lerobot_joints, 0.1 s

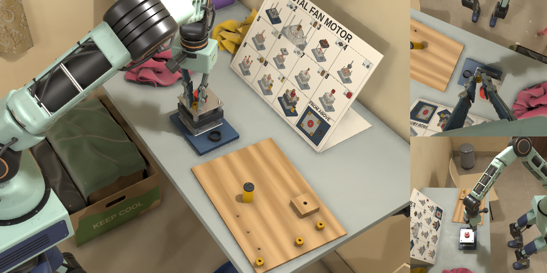R joints 31 49 57 100 -48 58 -168, 528 75 139, 0 0 -100, -53 85 0, 17. Torso joints 409. Base. Camera -60 -761 1092, 41 55 -73, 80 -59 0
{"j1.pos": 31.0, "j2.pos": 49.1, "j3.pos": 56.5, "j4.pos": 100.4, "j5.pos": -48.0, "j6.pos": 58.1, "j7.pos": -167.9, "grip.pos": 13, "t1.pos": 409.0, "forward.pos": 0.0, "left.pos": 0.0, "turn_left.pos": 0.0}

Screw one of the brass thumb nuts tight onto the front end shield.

{"j1.pos": 30.7, "j2.pos": 49.5, "j3.pos": 56.2, "j4.pos": 100.1, "j5.pos": -48.2, "j6.pos": 57.9, "j7.pos": -167.8, "grip.pos": 0, "t1.pos": 409.0, "forward.pos": -0.2, "left.pos": 0.1, "turn_left.pos": 0.0}
